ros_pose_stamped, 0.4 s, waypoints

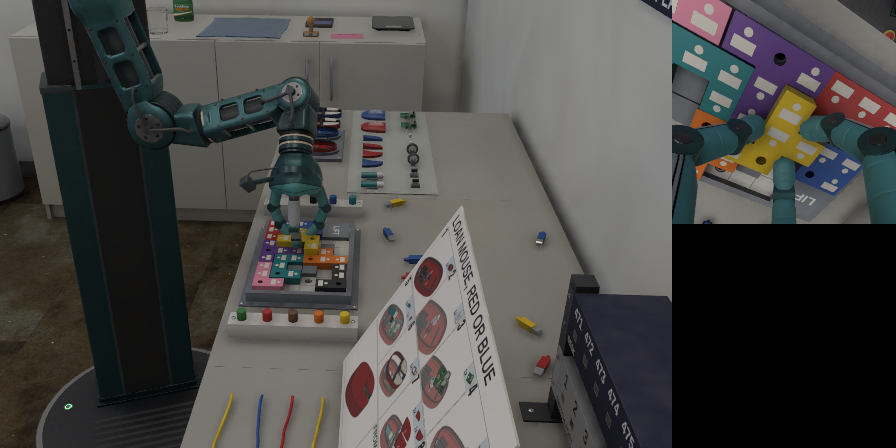R 285 306 46, 1 1 -100, -94 35 -1, 31, tips 0 -25 152, 20 11 151, -20 12 151. Base. Camera 1410 22 687, -84 27 -47, 30 95 0
pose: {position: {x: 0.2854, y: 0.3058, z: 0.0464}, orientation: {x: -0.569, y: 0.822, z: 0.001, w: 0.009}}
gripper: {position: 0.0313}
thumb: {thumb_x: 0.0000, thumb_y: -0.0255, thumb_z: 0.1519}
index: {index_x: 0.0199, index_y: 0.0115, index_z: 0.1513}
middle: {middle_x: -0.0203, middle_y: 0.0117, middle_z: 0.1510}
base: {forward: 0.0000, left: 0.0000, turn_left: 0.000}

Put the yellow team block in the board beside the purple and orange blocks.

pose: {position: {x: 0.2854, y: 0.3058, z: 0.0460}, orientation: {x: -0.569, y: 0.822, z: 0.003, w: 0.006}}
gripper: {position: 0.0321}
thumb: {thumb_x: 0.0000, thumb_y: -0.0265, thumb_z: 0.1519}
index: {index_x: 0.0209, index_y: 0.0115, index_z: 0.1515}
middle: {middle_x: -0.0213, middle_y: 0.0117, middle_z: 0.1511}
